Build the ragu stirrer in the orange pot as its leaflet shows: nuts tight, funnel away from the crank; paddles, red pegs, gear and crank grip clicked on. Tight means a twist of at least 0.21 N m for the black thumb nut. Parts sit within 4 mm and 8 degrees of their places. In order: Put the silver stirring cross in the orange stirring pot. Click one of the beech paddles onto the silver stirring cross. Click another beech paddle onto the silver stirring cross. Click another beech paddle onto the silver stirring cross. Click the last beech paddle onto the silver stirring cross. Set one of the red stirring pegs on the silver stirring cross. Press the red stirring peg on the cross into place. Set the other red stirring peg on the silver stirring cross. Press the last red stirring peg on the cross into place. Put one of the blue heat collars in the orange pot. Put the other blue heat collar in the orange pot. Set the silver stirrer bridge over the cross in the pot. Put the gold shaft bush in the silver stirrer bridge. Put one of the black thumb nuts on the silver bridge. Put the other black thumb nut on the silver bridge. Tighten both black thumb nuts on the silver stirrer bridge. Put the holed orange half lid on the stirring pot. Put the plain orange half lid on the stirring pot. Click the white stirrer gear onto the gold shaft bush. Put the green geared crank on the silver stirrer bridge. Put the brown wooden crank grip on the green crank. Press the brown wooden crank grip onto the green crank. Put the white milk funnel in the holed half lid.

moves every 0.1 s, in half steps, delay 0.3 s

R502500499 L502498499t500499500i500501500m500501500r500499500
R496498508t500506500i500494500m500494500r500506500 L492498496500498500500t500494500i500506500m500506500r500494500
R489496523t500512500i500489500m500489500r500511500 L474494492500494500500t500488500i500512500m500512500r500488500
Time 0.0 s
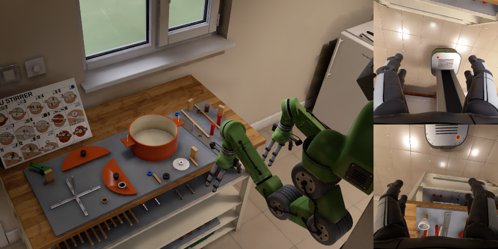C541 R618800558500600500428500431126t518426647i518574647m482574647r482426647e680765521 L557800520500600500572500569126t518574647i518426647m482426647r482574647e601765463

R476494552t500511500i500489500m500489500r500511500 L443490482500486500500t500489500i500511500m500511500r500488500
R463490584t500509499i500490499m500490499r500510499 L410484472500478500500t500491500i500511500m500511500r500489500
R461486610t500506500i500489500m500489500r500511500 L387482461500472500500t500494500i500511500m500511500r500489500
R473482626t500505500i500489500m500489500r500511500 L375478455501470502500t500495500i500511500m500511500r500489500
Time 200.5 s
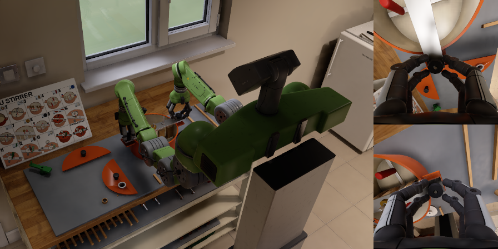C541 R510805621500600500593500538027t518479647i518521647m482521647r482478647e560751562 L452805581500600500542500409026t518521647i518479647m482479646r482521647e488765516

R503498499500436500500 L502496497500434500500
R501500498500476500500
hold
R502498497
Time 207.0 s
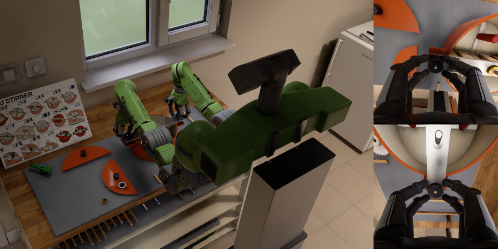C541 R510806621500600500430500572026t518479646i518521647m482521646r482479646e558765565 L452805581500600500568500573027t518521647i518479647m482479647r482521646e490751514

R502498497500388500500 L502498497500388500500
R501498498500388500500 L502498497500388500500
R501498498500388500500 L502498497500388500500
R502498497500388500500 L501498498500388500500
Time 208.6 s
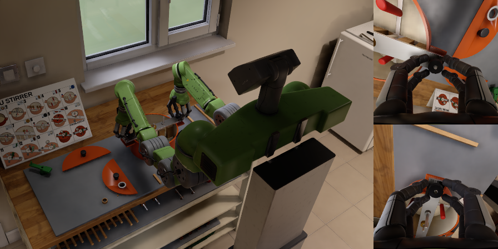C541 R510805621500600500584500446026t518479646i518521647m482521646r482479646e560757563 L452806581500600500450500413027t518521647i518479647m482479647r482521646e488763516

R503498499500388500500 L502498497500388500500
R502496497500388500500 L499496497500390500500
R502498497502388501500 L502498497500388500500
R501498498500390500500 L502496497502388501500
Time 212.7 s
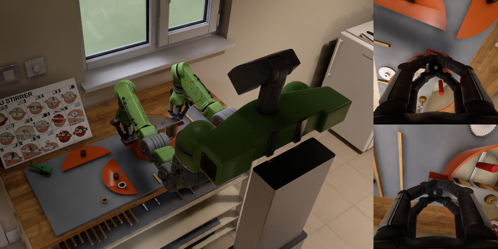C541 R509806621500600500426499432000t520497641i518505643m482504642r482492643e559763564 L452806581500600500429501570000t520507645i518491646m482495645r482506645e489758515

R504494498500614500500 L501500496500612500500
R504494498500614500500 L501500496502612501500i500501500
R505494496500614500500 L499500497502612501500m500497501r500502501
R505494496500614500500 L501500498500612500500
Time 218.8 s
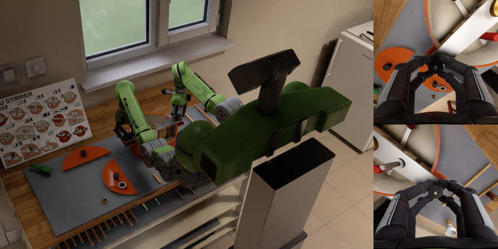C541 R510806621500600500526500596010t518487646i518513646m482512646r482486646e560749562 L452806581500600500598500479012t518514646i518486646m482487646r482513646e488767516

R502496497500524500500i500477487m500478488r500524487 L504496498500526500500t499481490i500530482m500526485r500475486
R502494497502570501500t499514493i500479489m500480489r500521489 L504496498500570500500t499481489i500530482m500527483r500479487
R502496497502602501500t499512494i500481490m500482490r500519490 L504496498500600500500i500531481r500477486
R501496498500612500500i500482491m500483491r500518491 L504496498500612500500t499481489i500532480m500528482r500476485
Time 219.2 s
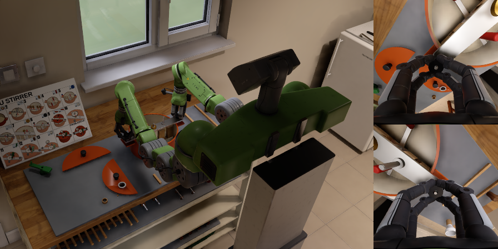C541 R510806621500600500529500596000t519493644i518507644m482506644r482493644e560749562 L452806581500600500597500476003t520508644i518490645m482493644r482504643e488767516

R501494498500612500500t499511495i500483492m500484492r500517492 L504494498500614500500t498484491i500529483m500524485r500475485
R501496498500612500500t499509496i500485493m500486493r500515493 L505494496500614500500t498486493i500527485m500521487r500477487
R501496498500610500500t499508496i500486494m500487494r500514494 L505494496500612500500t498487494i500525487m500519489r500479489
R503496499500612500500t499507497i500488495m500489495r500512495 L505494496500612500500t498489494i500523488m500517490r500482490
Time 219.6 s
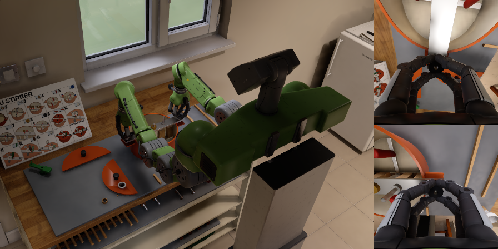C541 R510806621500600500586500551000t519493645i518507644m482507644r482493644e560753562 L452806581500600500556500417000t521505643i518492644m482497643r482504643e488766516

R503496499502612501500t499505498i500490496m500491496r500510496 L505496496500614500500t498491495i500520490m500515492r500484492
R503496499502612501500t499504498i500491497m500492497r500508497 L505496496500614500500t498493497i500517493m500511495r500488495
R503496499500612500500t499503499i500493498m500494498r500506498 L503496495499612502500t498495499i500514495m500508497r500491497
R503498499498612499500t499502499i500494498m500495498r500505498 L503496495499612502500t498497499i500512496m500506497r500493497
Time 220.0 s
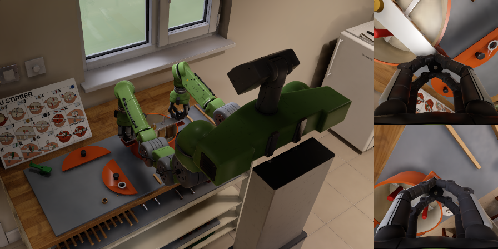C541 R510806621500600499595500470000t519493645i518508645m482507645r482493645e560756563 L452806581500600500476500403000t521505644i518491645m482496643r482504643e488765516

R504498498500612500500t499501500i500496499m500497499r500503499 L503498495500612500500t498498499i500510496m500504498r500496498
R504498498501612498500t499500500i500497499m500498499r500502499 L503498495500614500500t498499499i500507497m500502499r500498499
R504498498501612498500t499500500i500498499m500499500r500501500 L502498494500614500500t498500500i500505498m500499500r500499500
R504498498500612500500t499500500i500498500r500501500 L502498494500612500500t498501500i500504499r500500501
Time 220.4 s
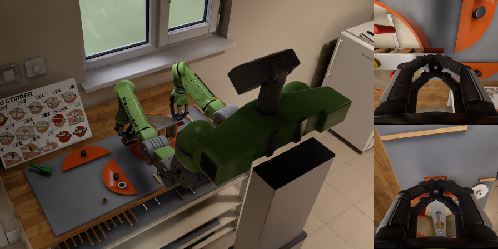C541 R510806621499600500541500409000t519492645i518509646m482508645r482492646e559759563 L452806582500600500411500454000t520506645i518490646m482496644r482505644e488763516

R504498498500612500500i500499500 L502498494502612501500i500503500m500498501r500501501
R504498498500612500500t499499500m500499500r500501500 L501498496502614501500t498501501i500502500m500498501r500501501
R502498497500612500500m500499500r500499500 L499498494500612500500m500497501r500502501
R501500498500612500500i500499500m500501500 L499500494500612500500t498501501
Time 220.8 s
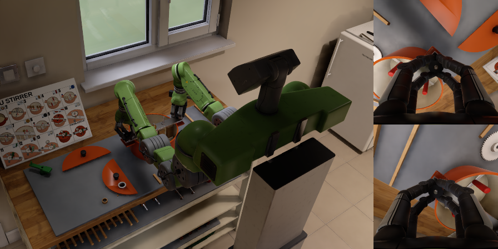C541 R510806621500600500459500409002t519492646i518509646m482509646r482491646e559762563 L452806581500600500406501535001t520508645i518490646m482495645r482506645e489761515

R502500497499612502500 L499500497502612501500i500501499
R502498497500612500500m500501500 L499500497502612501500
R501500498500612500500 L499500497500612500500t499502500r500502500
R501500498500612500500m500499500 L501500498500612500500m500498501
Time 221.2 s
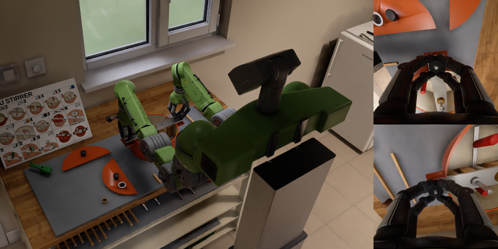C541 R510806621500600500405500470003t519490646i518509646m482509646r482491646e558764564 L452806581501600500465500594002t520508646i518490647m482493645r482507646e489758514

R504500498500612500500t500501500i500498499r500502499 L501500498502612501500i500501500
R504500498500612500500t500502500m500498499r500503499 L501500498502612501500r500501501
R502500497500612500500 L503500499500612500500
R502498497500612500500t499501500r500502500 L503500499500612500500
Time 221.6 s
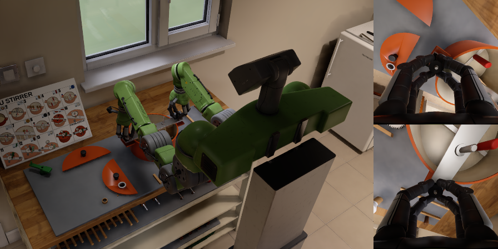C541 R510806621500600500414500551003t519490646i518509646m482509646r482490646e558765565 L452806581500600500546500589002t520508646i518490646m482493646r482508645e489755514

R502498497500586500500i500499500m500499500r500501500 L504500498500588500500
R501500498500542500500t499500500 L502500497500542500500
hold
R502498497r500501500
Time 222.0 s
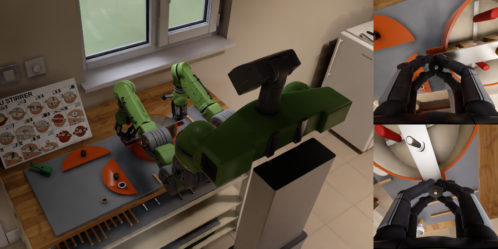C541 R510806621500600500478500598003t519491646i518509646m482509646r482491646e558766565 L452806581500600500596500526004t520509646i518489647m482492646r482508646e489751514

Rm500500501
hold
Rt500499500i500501500m500501500r500499500 Lt499502500i500501499m500498500r500502500
Rt500495500i500505500m500505500r500495500 Lt499506501i500496500m500494501r500506501
Rt500491500i500510500m500510500r500490500 Lt499510501i500492500m500489501r500511501
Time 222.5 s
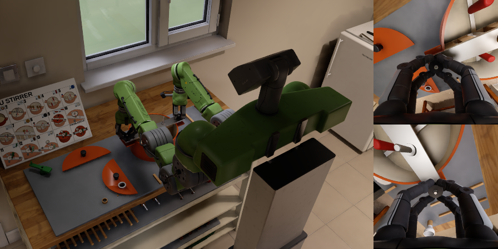C541 R510806621500600500489500599003t519490646i518509646m482509647r482490647e558766565 L452806581500600500599500516004t520509646i518489647m482492646r482508646e490750514

Rt499490500i500511500m500511500r500489500 Lt499510501i500491501m500489501r500511501
Ri500510500m500509500r500491500 Lt499508500i500491500m500491500r500508500
Rt500497500i500504500m500505500r500496500 Lt500503500i500495500m500496500
Rm500502500 Lt500501500i500498500
hold
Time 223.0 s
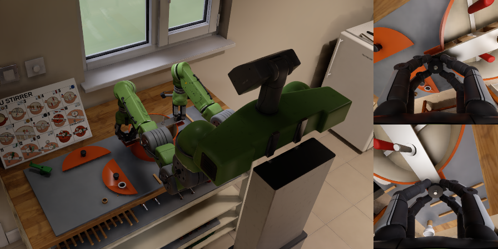C541 R510806621500600500488500599019t519482646i518517646m482517646r482483646e558766565 L452806581500600500599500517019t519518647i518483647m482483647r482517647e490750513

R504498498502476501500 L501498498500476500500i500501500
R504498498502430501500 L501498498500430500500
R502498497500398500500 L501498498502400501500
R502498497500390500500 L502498497500390500500
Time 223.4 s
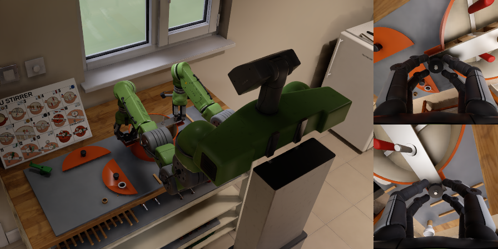C541 R510806621500600500488500599026t519479647i518521646m482521646r482479646e558766565 L452806581500600500599500517027t519521647i518478647m482479647r482521647e490750513

R502498497500388500500 L502498497500388500500
R502498497500388500500 L501498498500388500500
R501496498500388500500 L502498497500388500500
R503498499500388500500 L501498498500388500500
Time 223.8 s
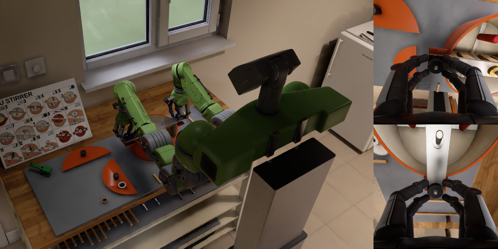C541 R510806621500600500430499572026t519479647i518521646m482521646r482479646e558766564 L452806581500600500568500573026t519521647i518479647m482479647r482521647e489753514

R502498497500388500500 L501498498500388500500
R502498497500390500500 L502498497500390500500
R502498497501388498500 L502498497500390500500
R502498497500388500500 L502498497498388499500
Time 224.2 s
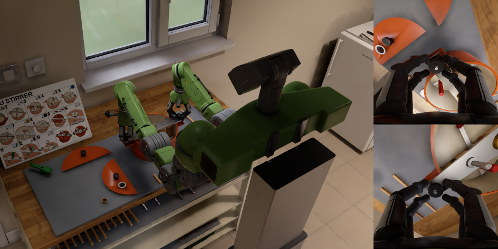C541 R510806621500600500400500495026t519479647i518521646m482521646r482479646e558765564 L452806581500600500490500600026t519521647i518479647m482479647r482521647e489757514

R502498497500388500500 L501498498498388499500
R504498498502390501500 L501498498500388500500
R501498498502390501500 L502498497500388500500
R501498498500388500500 L502498497500390500500
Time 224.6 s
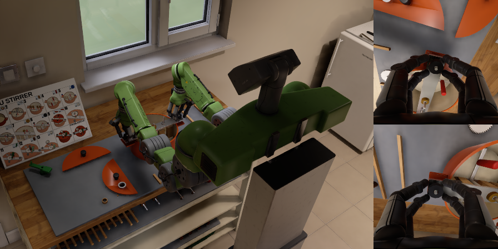C541 R510806621500600500437500422026t519479647i518521646m482521646r482479646e559763564 L452806581500600500419500559026t519521647i518479647m482479647r482521647e489760515

R502498497500388500500 L502498497500390500500
R502496497500388500500 L501498498500388500500
R502498497502388501500 L501498498500388500500
R502498497502388501500 L502498497500388500500
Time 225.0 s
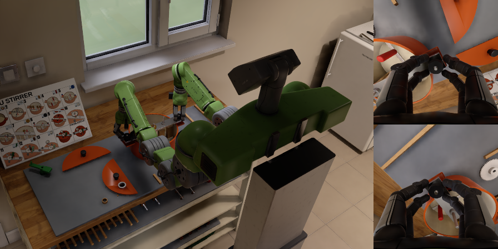C541 R510806621500600500516500401026t519479647i518521646m482521646r482479646e559761564 L452806581500600500402500479026t519521647i518479647m482479647r482521647e489763515

R501498498500390500500 L502498497500388500500
R501498498500388500500 L502498497500388500500
R502498497502388501500 L502498497500390500500
R502498497502390501500 L499496497500390500500
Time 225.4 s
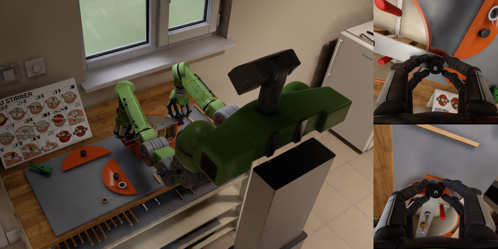C541 R510806621500600500584500446026t519479647i518521646m482521646r482479646e560758563 L452806581500600500451500413026t519521647i518479647m482479647r482521647e489765516

R502498497500390500500 L501498496500388500500
R502498497500388500500 L502498497501388498500
R501498498500388500500 L502498497500388500500
R501498498500388500500 L502496497500388500500
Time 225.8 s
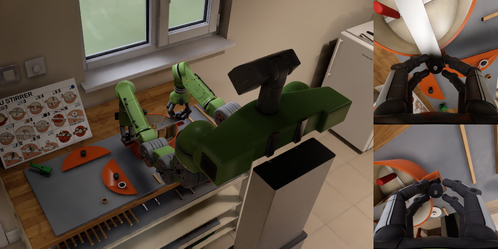C541 R510806621500600500596500527026t519479647i518521646m482521646r482479646e560755562 L452806581500600500532500405026t519521647i518479647m482479647r482521647e488766516

R501498498502414501500 L502498497500414500500
R504498498502458501500 L502498497500458500500
R502498497500490500500
hold
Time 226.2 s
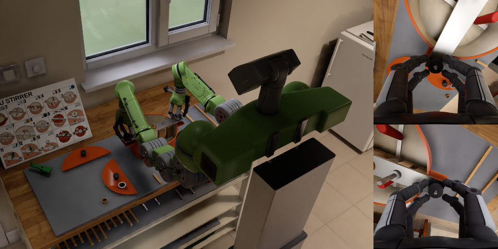C541 R510806621500600500543500590026t519479647i518521646m482521646r482479646e560750562 L452806581500600500592500461026t519521647i518479647m482479647r482521647e488766516

hold
Rt500505500i500495500m500495500r500505500 Lt500494500i500506500m500506500r500495500
Rt500510500i500490500m500489500r500511500 Lt500489500i500510500r500489500
Rt500504498i500494498m500494498r500506498 Lt500495500i500505500m500506500
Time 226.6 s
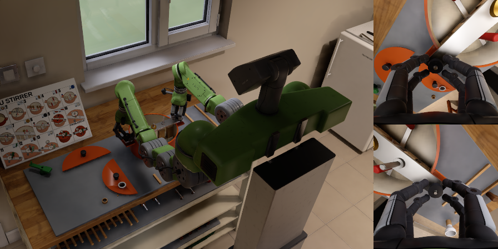C541 R510806621500600500526500596026t519479647i518521646m482521646r482479646e560750562 L452806581500600500598500479026t519521647i518479647m482479647r482521647e488767517

Rt500515494i500478491m500478491r500522491 Lt500495500i500506500m500506500r500495500
Rt500503500i500498500m500497500r500503500 Lt500497499i500504499m500504499r500497499
Rt500498501i500502501m500501501r500500501 Lt500489495i500516493m500515493r500486493
Rt500510495i500484493m500483492r500518491 Lt500483492i500525487m500523488r500477488
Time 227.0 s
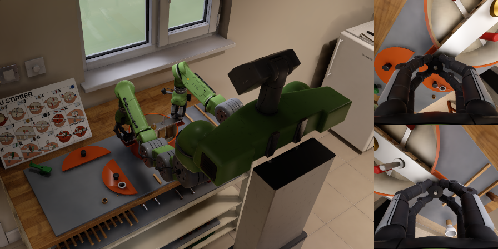C541 R510806621500600500527500596011t519486645i518513645m482513645r482487646e560750562 L452806581500600500598500479011t519513647i518486647m482485647r482512647e488767517

Rt500523486i500467479m500466478r500535477 Lt500485493i500523488m500520490r500479489
Rt500521488i500470481m500469480r500532480 Lt499487494m500518491r500481491
Rt499517491i500474484m500473483r500528483 L502496497t499491496i500516493m500512495r500487494
Rt498512493i500475484m500475484r500528482 Lt499490495i500518492m500513494r500485493
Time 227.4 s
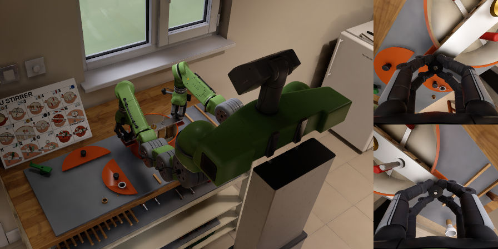C541 R510806621500600500527500596004t519490644i518510644m482510645r482490645e560750562 L452807581500600500598500478004t519509645i518489646m482490645r482509645e488767516

Ri500474483m500474483r500529481 Lt499489495i500520491m500515493r500483492
Rt498514491i500472481m500472481r500531479 Lt499487494i500522489m500517492r500481491
Lt499501502m500510498
Rt498513492i500472482m500473482r500531480 Lt499502503i500521489m500512498
Ri500473482r500530480 Lt498501504
Lt498498501i500518490m500514495
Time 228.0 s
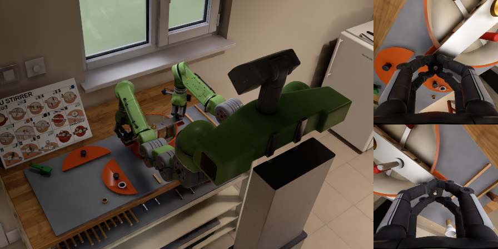C541 R510807621500600500526500596000t520497641i518506642m482505642r482492643e560750562 L452807581500600500598500478004t519509646i518489646m482490645r482509645e488767516

Lt499495499m500518492
Ri500474483m500474483r500529481 Lt499493496i499518491m500518491r501482490
hold
hold
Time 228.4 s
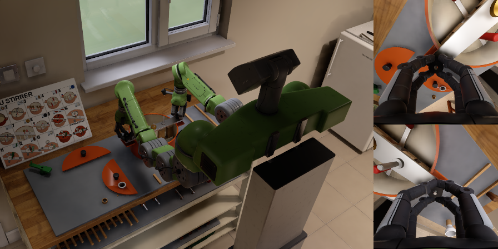C541 R510807621500600500527500596000t520498641i518506642m482505642r482492643e560750562 L452806581500600500598500479005t518512649i518491645m482490647r482509646e488767516

Rt498512493
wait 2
R501494496500548500500 L503498495500548500500
R501494496500596500500t498511493i500475484m500475484r500528482 L503498495500598500500
R501494496502616501500 L505498496500616500500
R501494496502618501500 L505498496500616500500
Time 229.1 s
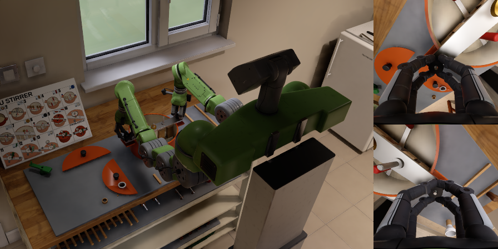C541 R510806621500600500531500595000t520497641i518506642m482505642r482492643e560750562 L452806581500600500597500474005t518512648i518491645m482491647r482509645e488767516

R499494497502618501500 L503498495500616500500t500497498m500506497
R499494497500618500500m500476484 L503498495500618500500t500495497m500510494
R501494498500618500500 L503498495500618500500t500493496m500512493
R501494498502618501500 L503496495500616500500t500491496m500517492
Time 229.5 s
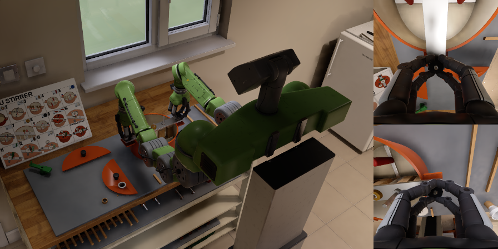C541 R510807621500600500592500540000t520497641i518506642m482505642r482492643e560754562 L452806581500600500544500410005t518512648i518491646m482491647r482509645e488766516

R501494498502616501500 L503496495500616500500t500489495m500518491r500483491
R501494498500618500500 L503496495500618500500t500488495
R500494500501618498500 L503496495500616500500
R500494500501618498500t498514492i500473483m500473483r500530481 L502496494500616500500
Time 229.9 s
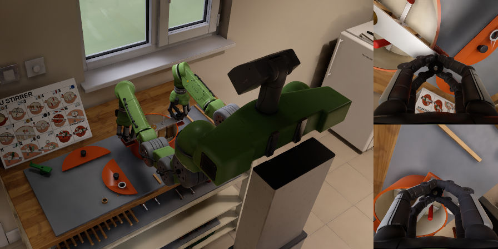C541 R510807621500600500589500455000t520497641i518506642m482505642r482492643e560758563 L452807581500600500459500409004t519511647i518491645m482490646r482509645e488765516

R501494498502618501500 L502496494500618500500
R503494499502618501500 L501496496500618500500
R503494499500620500500t498514492i500474484r500527483 L501496496500616500500
R503494499500612500500t498514493i500476486m500474485r500525485 L501496496502608501500
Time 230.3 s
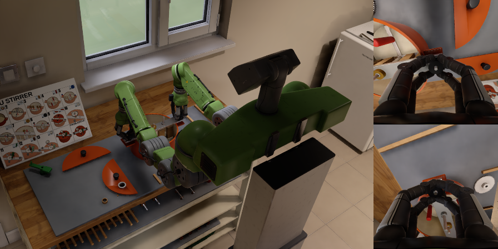C541 R510807621500600500523500403000t520497641i518505642m482505642r482495643e559760563 L452807581500600500404500473003t520510646i518491645m482491646r482509645e489763515

R503494499500572500500t498513493i500478486m500475486r500524486 L501496496502568501500
Rt498513494i500480488m500476487r500521487
Rt498511495i500483490m500478489r500519489 L501494496500504500500t497500501m500508498
Rt498509496i500485492m500481491r500516492 Lt496500501m500512496
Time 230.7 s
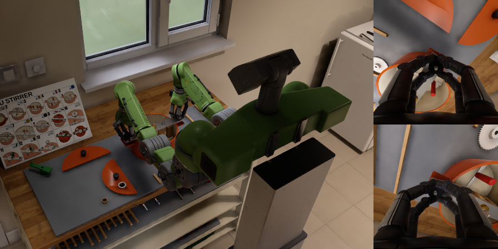C541 R510807621500600500447500415000t520496643i518503643m482506643r482497643e559763564 L452807581500600500414500551002t520509646i518491645m482491645r482510645e489761515

Rt498508497i500488494m500483493r500513493 Lt495500501m500515495
Rt499505499i500492496m500487495r500509496 L501496496500506500500t495497499m500517492
Rt499503499i500494497m500489496r500507497 L499498497500534500500t496495498m500518491r500481490
Rt499502500i500497498m500492498r500504498 L499498497502558501500t498492496
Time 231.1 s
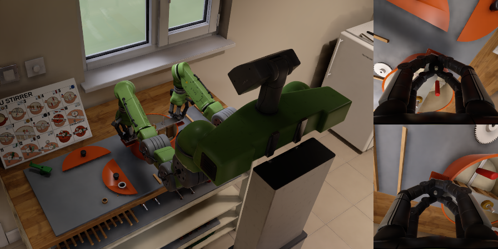C541 R510806621500600499443499418000t520495643i518503644m482507644r482497644e559763564 L452806581500600500416500555004t518512648i518491645m482491647r482510645e489760515

Rt499501500i500499499m500495499r500501499 L499496497502544501500
Rt499499501i500501500m500496499r500499500 L501496498500518500500
R502496497500504500500i500502500m500497499r500498500
Rt499498501i500503501m500498500r500497501
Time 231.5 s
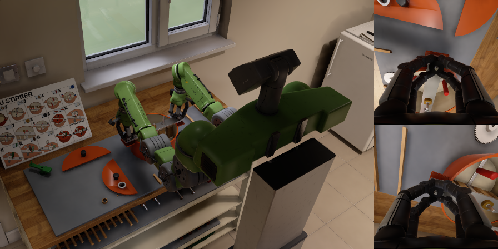C541 R510806621500600500443500418000t520494644i518504644m482508645r482496644e559763564 L452807581500600500433500574004t518511647i518491646m482492646r482511646e489760515

Rm500499500r500497501
Rt499498501i500504501m500500501r500496501 L499496497500506500500
Ri500505502 L499496497500534500500
Rm500500501r500496501 L499496497502558501500
L501496498502544501500
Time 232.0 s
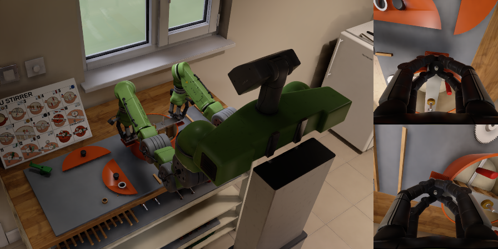C541 R510806621500600500443500418000t520493645i518504644m482508645r482495645e559763564 L452807581500600500436500577004t518511647i518491646m482492646r482511646e489759515

L501496498500518500500
hold
hold
Rr500497501 L501496498500534500500
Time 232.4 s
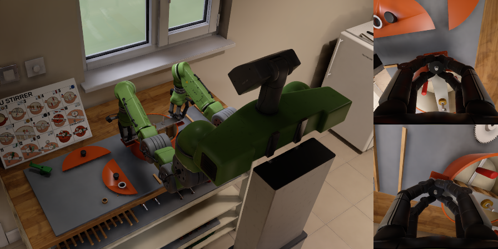C541 R510806621500600500442500418000t519491646i518506645m482509646r482494645e559763564 L452807581500600500460500591004t518511647i518491646m482493646r482511646e489759514

L501496498500562500500
L500494500502546501500
Rt499500500 L501494498503518499500t500501501i500515492m500500499
Lt499503501m500500498
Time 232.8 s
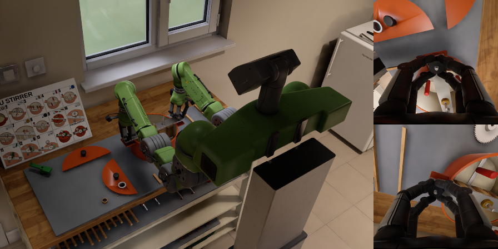C541 R510806621500600500442500418000t519491646i518506645m482509646r482494645e559763564 L452807581500600499470501595003t518510647i518491646m482495645r482509645e489758514

L501494498500502500500t498504502
Lt497505502i500515493m500501497r500483492
L501494498500506500500t496505502m500503498r500484492
L501496498500534500500t496504501i500514493m500505498
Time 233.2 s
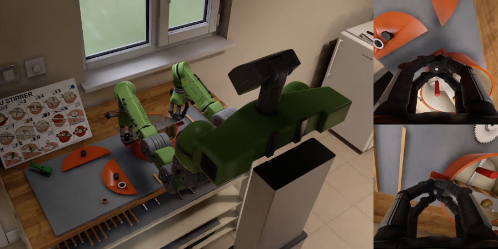C541 R510806621500600500442500418000t519491646i518506645m482509646r482493645e559763564 L452807581500600500490500599000t520509646i518493645m482495645r482509644e489758514

L501496498500560500500
L501496498500546500500t501499500m500502501
Lt501499499m500503501
hold
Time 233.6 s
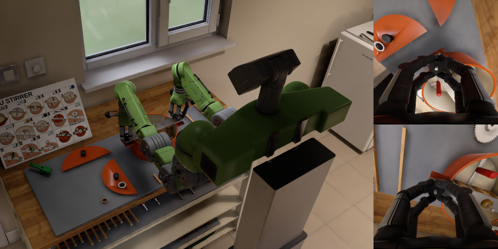C541 R510806621500600500442500418000t519491646i518506645m482509646r482494645e559763564 L452807581500600500500500600002t518510647i518493645m482494644r482509645e489757514

L501496498501502498500t499499499m500504500
Lt498499499m500504499
Lt497499499m500504498
L501496498500506500500
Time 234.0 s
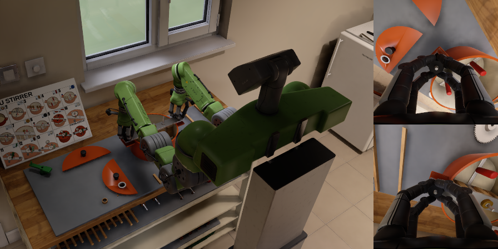C541 R510806621500600500442500418000t519491646i518506645m482509646r482493645e559763564 L452807581500600500520500598001t520510647i518493645m482495645r482509645e489756514

L501496498500534500500
L503496499502558501500t499500501m500500499
L503496499502544501500m500499498
L501496498500518500500t498501502m500499498
